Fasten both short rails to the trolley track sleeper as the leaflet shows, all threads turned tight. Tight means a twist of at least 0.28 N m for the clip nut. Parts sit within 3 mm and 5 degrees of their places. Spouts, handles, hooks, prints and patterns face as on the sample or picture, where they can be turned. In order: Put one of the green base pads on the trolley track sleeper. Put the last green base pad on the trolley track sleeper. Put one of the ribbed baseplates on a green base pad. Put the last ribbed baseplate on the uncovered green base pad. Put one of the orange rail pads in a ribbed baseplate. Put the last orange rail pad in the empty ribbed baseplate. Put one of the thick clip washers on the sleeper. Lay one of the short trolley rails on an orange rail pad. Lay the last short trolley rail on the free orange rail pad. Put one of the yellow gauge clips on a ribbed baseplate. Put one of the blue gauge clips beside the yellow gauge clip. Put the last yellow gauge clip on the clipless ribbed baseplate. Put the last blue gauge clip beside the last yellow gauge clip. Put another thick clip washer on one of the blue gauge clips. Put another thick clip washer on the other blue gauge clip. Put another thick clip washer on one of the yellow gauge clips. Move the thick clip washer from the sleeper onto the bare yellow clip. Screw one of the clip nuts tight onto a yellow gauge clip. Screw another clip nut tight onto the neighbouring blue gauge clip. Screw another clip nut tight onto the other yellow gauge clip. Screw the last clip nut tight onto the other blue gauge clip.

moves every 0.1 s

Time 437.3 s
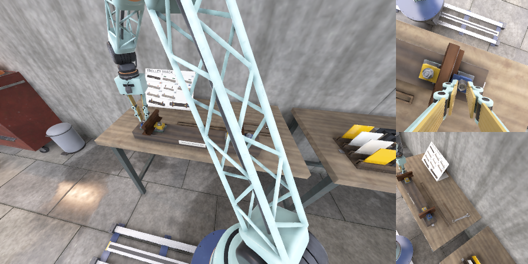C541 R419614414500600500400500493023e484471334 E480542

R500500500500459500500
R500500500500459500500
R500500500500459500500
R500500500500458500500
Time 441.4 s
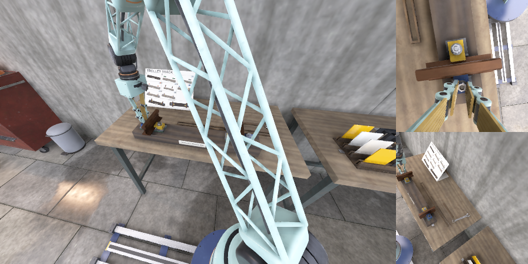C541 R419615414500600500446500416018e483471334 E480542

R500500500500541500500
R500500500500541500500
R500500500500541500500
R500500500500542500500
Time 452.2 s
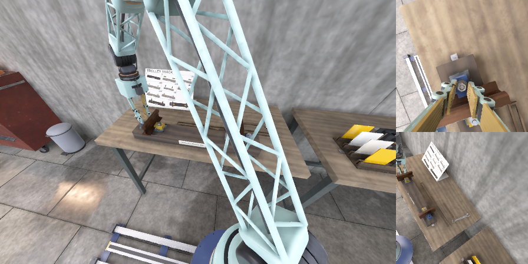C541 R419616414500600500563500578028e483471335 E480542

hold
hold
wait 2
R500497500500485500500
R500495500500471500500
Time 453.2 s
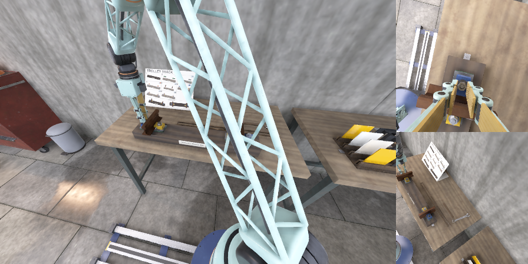C541 R419614414500600500503500600023e483471334 E480542

R500500500500458500500
R500500500500459500500
R500500500500459500500
R500500500500459500500
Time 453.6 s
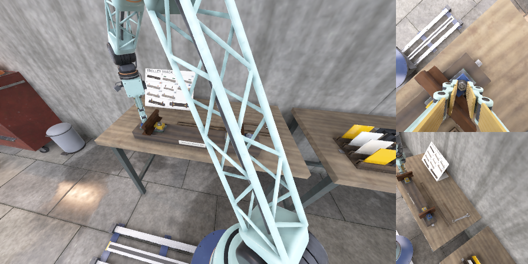C541 R419614414500600500445500584023e483471334 E480542

R500500500500459500500
R500500500500458500500
R500500500500458500500
R500500500500459500500
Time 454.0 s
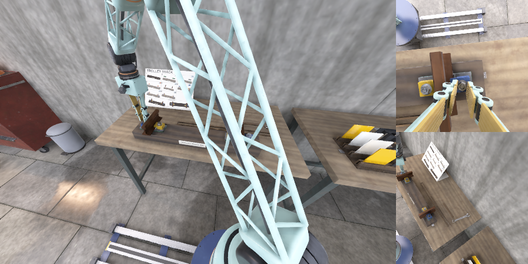C541 R419614414500600500407500537023e483471334 E480542

R500500500500459500500
R500500500500459500500
R500500500500459500500
R500500500500459500500
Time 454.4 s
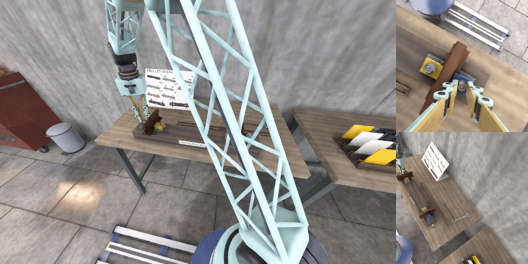C541 R419614414500600500403500477023e483471334 E480542

R500500500500458500500
R500500500500458500500
R500500500500459500500
R500500500500459500500
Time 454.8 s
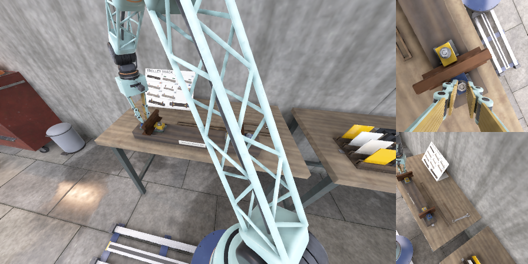C541 R419614414500600500433500425023e483471334 E480542

R500500500500459500500
R500500500500459500500
R500500500500459500500
R500500500501458500500
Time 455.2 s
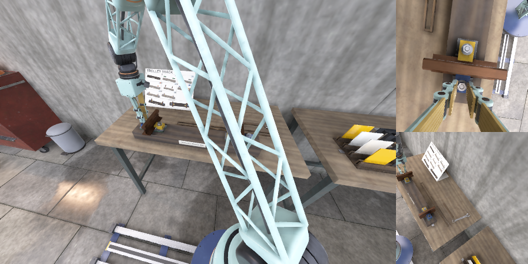C541 R419614414500600500488500401023e483471334 E480542

R500500500501458500500
R499500500500459500500
R499500501500459500500
R500500500500459500500
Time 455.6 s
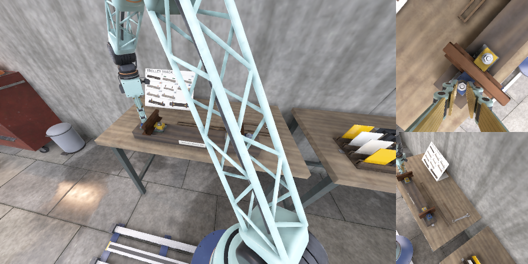C541 R418614414500600500540500408023e483471334 E480542

R501500499500459500500
R500501500500459500500
R500501500500458500500
R500501500500463500500
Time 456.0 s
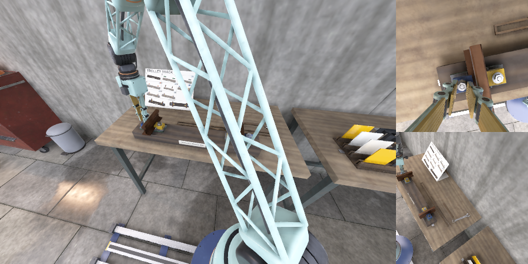C541 R419615414500600500589500455023e483471334 E480542

R500503500500472500500
R500504500500481500500
R500503500500488500485
R500501500500494500500
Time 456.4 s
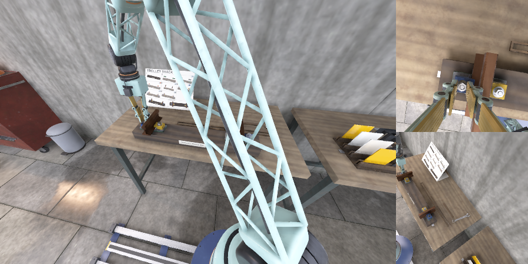C541 R419616414500600500599500485023e483471335 E480542

hold
hold
hold
R500500500500510500500
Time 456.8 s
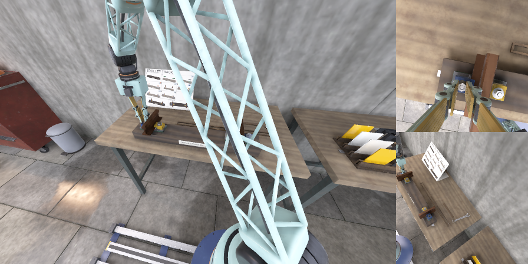C541 R419616414500600500599500486018e483471335 E480542

R500500500500525500500
R500500500500536500500
R500500500500540500500
R500500500500541500500
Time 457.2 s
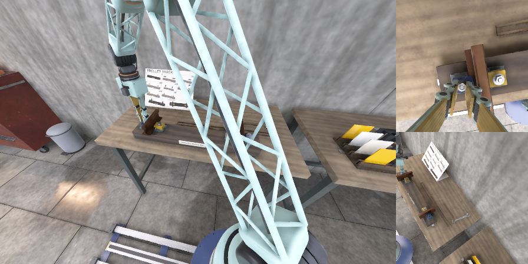C541 R419616414500600500583500444018e483471335 E480542

R500500500500541500500
R500500500500542500500
R500500500500542500500
R500500500500541500500
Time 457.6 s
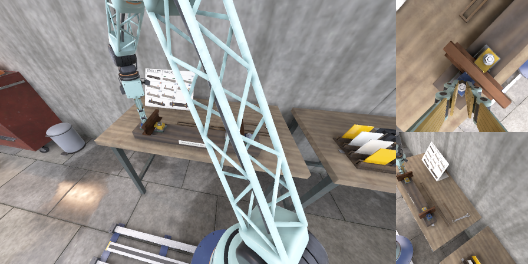C541 R419616414500600500535500406018e483471335 E480542

R500500500500541500500
R500500500500542500500
R500500500500542500500
R500500500500542500500
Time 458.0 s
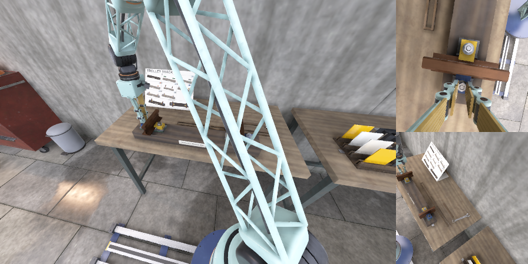C541 R419616414500600500475500403018e483471335 E480542

R500500500500541500500
R500500500500541500500
R500500500500542500500
R500500500500542500500
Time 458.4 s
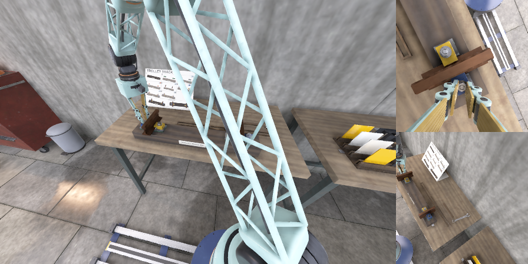C541 R419616414500600500424500435018e483471335 E480542

R500500500500542500500
R500500500500541500500
R500500500500541500500
R500500500500542500500
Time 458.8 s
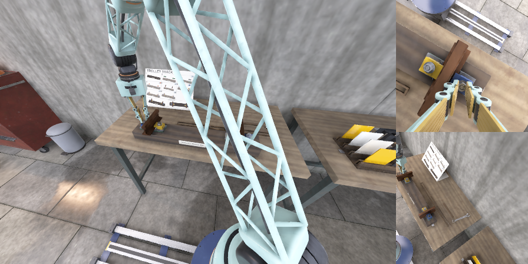C541 R419616414500600500400500490018e483471335 E480542

R500500500500542500500
R500500500500542500500
R500500500500541500500
R500500500500541500500
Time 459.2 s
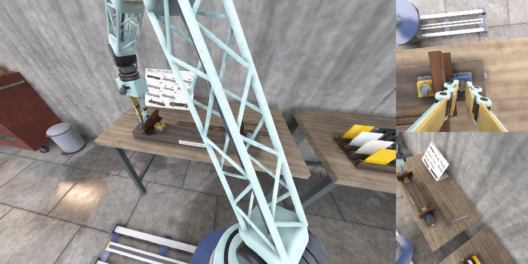C541 R419616414500600500413500549018e483471335 E480542

R500500500500542500500
R500500500500542500500
R500500500500541500500
R499500500500541500500
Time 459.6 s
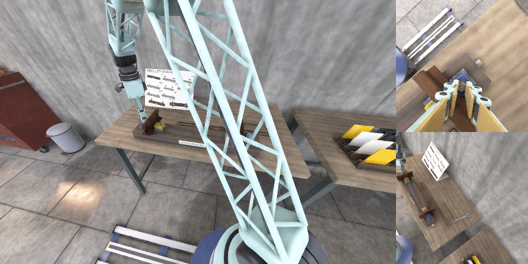C541 R419616414500600500457500590018e483472335 E480542

R499500500500542500500
R499500500500542500500
R500500500500542500500
R500500500500542500500
